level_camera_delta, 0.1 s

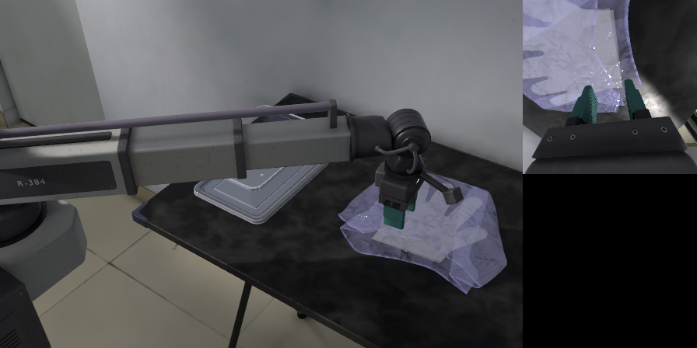R 216 812 899, 1 100 1, -53 1 -85, 45. Camera 889, -4 62 79, 100 6 0

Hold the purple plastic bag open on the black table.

R500508500
